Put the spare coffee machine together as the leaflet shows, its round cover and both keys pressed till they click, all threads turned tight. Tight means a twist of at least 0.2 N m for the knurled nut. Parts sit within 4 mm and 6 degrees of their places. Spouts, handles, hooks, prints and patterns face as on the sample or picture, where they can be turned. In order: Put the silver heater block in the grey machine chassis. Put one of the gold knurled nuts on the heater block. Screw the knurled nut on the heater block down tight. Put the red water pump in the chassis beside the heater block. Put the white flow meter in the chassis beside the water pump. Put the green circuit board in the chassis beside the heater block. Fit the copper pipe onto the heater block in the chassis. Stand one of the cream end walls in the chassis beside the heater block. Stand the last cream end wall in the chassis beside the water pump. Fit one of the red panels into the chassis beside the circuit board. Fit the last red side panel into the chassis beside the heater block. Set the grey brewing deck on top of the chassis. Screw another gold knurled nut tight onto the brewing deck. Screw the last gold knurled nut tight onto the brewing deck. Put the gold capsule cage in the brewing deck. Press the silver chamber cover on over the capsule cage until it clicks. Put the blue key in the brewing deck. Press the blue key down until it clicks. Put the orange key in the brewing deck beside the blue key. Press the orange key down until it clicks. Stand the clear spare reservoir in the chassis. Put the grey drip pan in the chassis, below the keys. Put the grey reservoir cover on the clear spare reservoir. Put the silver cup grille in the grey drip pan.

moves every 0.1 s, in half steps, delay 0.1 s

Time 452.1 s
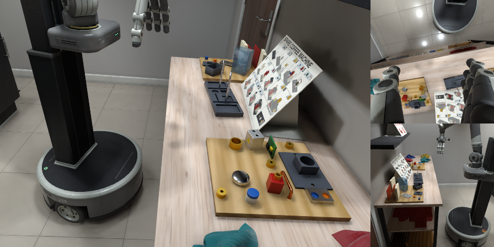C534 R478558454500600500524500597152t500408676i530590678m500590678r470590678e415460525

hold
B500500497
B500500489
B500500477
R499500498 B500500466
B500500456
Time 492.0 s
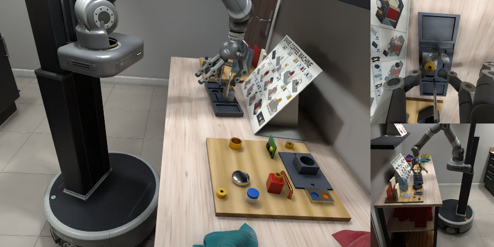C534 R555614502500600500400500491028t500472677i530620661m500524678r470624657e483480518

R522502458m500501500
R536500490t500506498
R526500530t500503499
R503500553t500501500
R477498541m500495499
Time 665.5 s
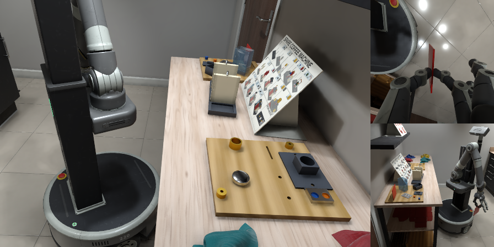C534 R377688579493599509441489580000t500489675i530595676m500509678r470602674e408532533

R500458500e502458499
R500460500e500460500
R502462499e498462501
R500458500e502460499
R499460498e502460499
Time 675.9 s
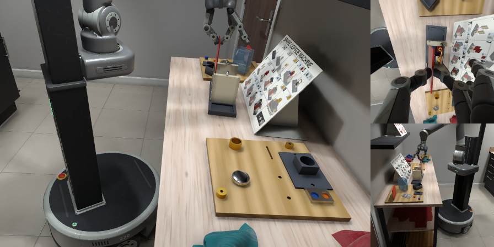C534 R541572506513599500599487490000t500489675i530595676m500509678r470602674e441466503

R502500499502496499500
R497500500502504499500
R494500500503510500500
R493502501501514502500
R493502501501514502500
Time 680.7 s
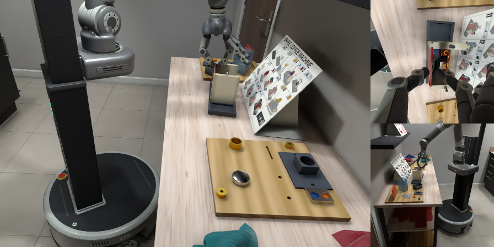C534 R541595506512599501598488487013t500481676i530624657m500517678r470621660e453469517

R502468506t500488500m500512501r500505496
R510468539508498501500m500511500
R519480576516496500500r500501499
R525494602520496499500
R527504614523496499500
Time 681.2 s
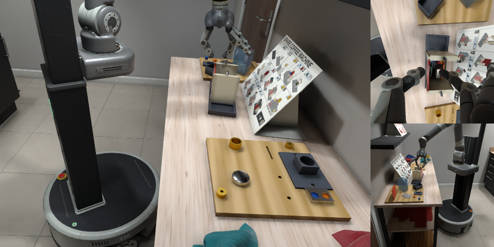C534 R544589517513599508599488488035t500470676i530624657m500528678r470624658e451469515

R530508617524496498500
R528510618526496496500
R527510617527496498500e530518535
R528510616527494498500
R531512619524494498500
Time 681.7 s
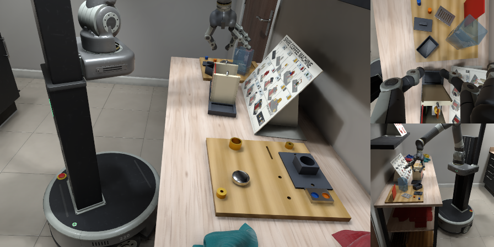C534 R552591551513594531599490490037t500469676i530624657m500529678r470623658e458473525

R530510617524496498500
R528510618527496498500
R530510617527496498500
R537510613526496499500
R545510610524496498500
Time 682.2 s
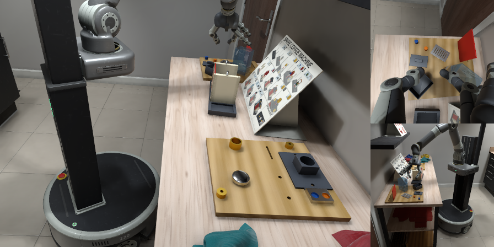C534 R560594584511585552599491493037t500469676i530624657m500529678r470623658e469480534

R564510598523498499500e558554537
R585508583520498499500
R607506553514498498500
R619504524
R614504507
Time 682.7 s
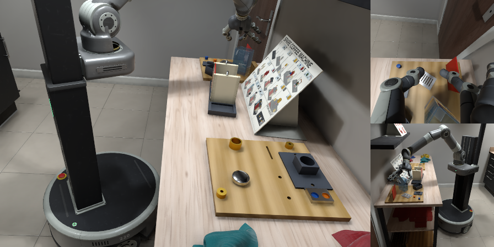C534 R582596607509576564600492495037t500469676i530624657m500529678r470623658e487497543

R601506500503502497500
R570512498
R539518496
R517512498
hold
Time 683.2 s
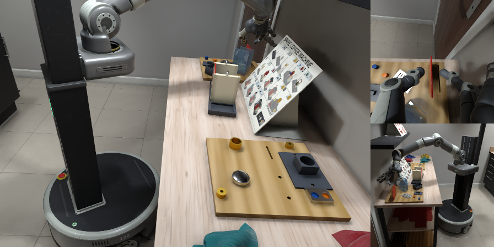C534 R601599607509575565600492495037t500469676i530624657m500529678r470623658e502515543

hold
hold
hold
hold
hold
R500510497t500506499m500496500
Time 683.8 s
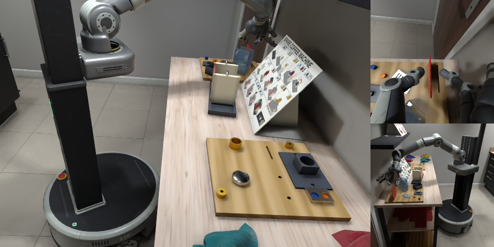C534 R602599607510575565599492494037t500469676i530624657m500529678r470623658e503516543

R500520497
R500528497m500496500
R500530500t500505500m500496500
R500526500t500504500m500496500
R502520499t500504500m500496500
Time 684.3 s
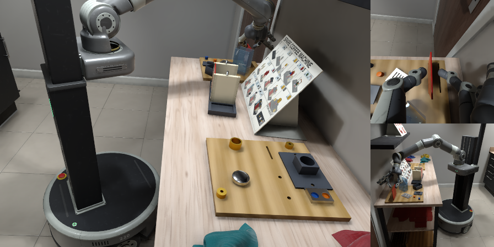C534 R601605607510575565599492494026t500475676i530624657m500524678r470623658e504518543

Rt500504500m500496500e498506507
R500504500t500504500m500496500
Rt500504500m500496500
Rt500504500m500496500
Rt500504500m500496500
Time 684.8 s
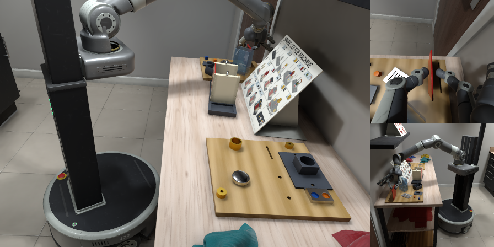C534 R602608607510575565599492494015t500481675i530624657m500518678r470623658e504519544

Rt500504500m500496500
Rt500504500m500496500
Rt500504500m500495500
Rt500504500m500495500
Rt500504500m500495500
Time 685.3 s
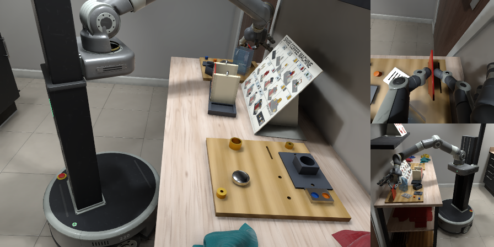C534 R602607607510575565599492494003t500486675i530624657m500512678r470623658e504519544

Rt500499500m500499500
Rt500509496i500497503m500485493r500499500
Rt500519490i500493506m500470483r500496503
Rt500526485i500493506m500461475r500493506
Ri500492506m500463476r500493505
Rt500525486i500492506m500463476r500494504
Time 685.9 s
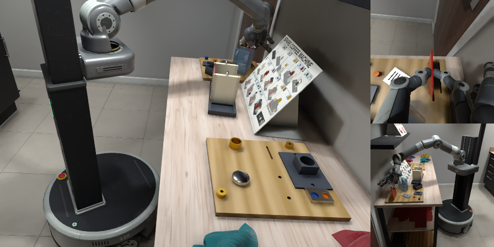C534 R602608607510575565599492494000t500488675i530619662m500509677r470616664e504519544

Rt500525487i500492506r500495504
Ri500492505r500492505
Ri500492505r500492505
Ri500492505r500495503
Ri500492505r500496502
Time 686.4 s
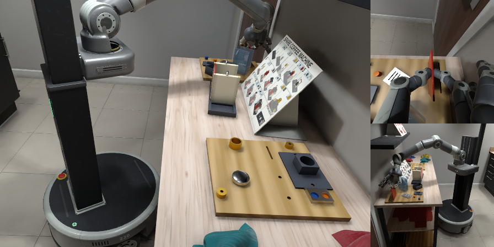C534 R602608607510575565599492494000t500489674i530608670m500509677r470606671e504519544

R499496498i500492504r500497502
R499482498
R492466499500502500500r500497501
R460456500504504502500i500496502r500499500
R425450502508506503500
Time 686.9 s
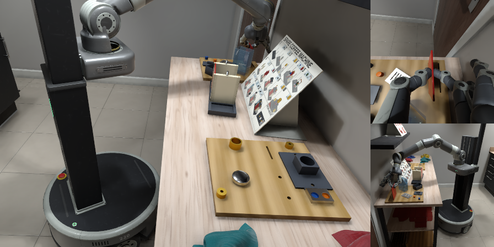C534 R601604607511575565599492493000t500489674i530598675m500509677r470601674e503517544

R399450500510506505500i500497501r500497501
R388456496511506506500
R391456478510506505500
R400452454505506503500r500496501e419418459
R417448426503506500500e423428450
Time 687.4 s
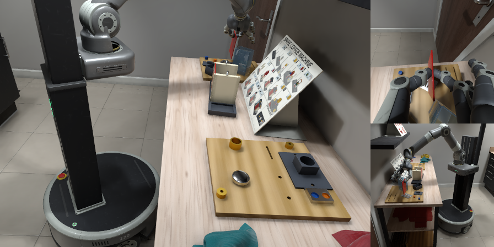C534 R575591605513569571599496486000t500489674i530594676m500509677r470597675e483491538

R437450406500504497500
R457452395497502497500
R471456387495500497500
R481458384493500495500
R489460383493502495500
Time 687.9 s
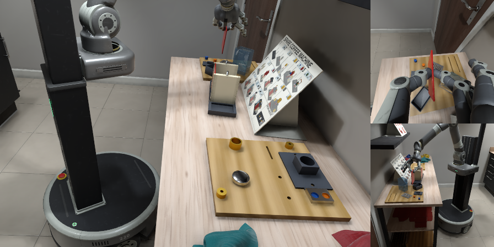C534 R559577579519568571598492481000t500489674i530594676m500509677r470594676e464474521

R492462380493502495500
R496464379493500495500
R502466377493500498500
R506468376493500501500
R513472378491500502500
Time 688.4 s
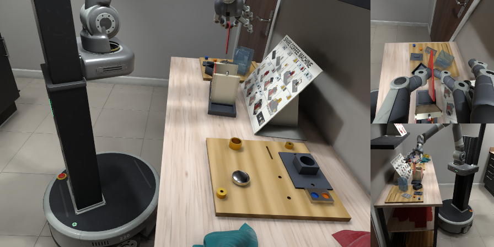C534 R556567546524571567597486480000t500489674i530594676m500509677r470594676e455469508

R519476378491500502500
R526482377491500505500
R530492379491500508500
R527518400492500507500
R519542428495500504500
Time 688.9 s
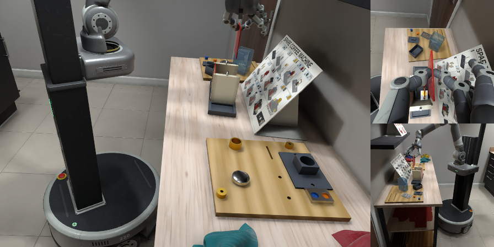C534 R562561513522576561597488481000t500489674i530594676m500509677r470594676e462471504

R510548462e544520505
R502540487
R500522500
hold
hold
